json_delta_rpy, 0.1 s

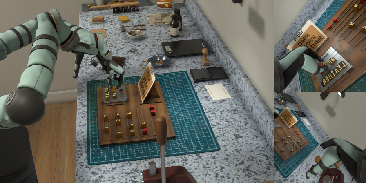R 419 -206 326, 0 0 -100, 100 0 0, 81, tips 13 -10 103, 18 89 104, 3 90 105. L 552 154 66, -21 4 -98, -96 17 21, 4, tips 13 -29 104, 14 -52 105, 6 -38 52. Base. Camera 260 -1457 952, 20 85 -49, 96 -27 -6

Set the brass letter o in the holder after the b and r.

{"left": {"position": {"x": -0.3, "y": -0.4, "z": -3.4}, "rotation": {"roll": 0.1, "pitch": -0.5, "yaw": 0.7}, "grip": 0.00}}
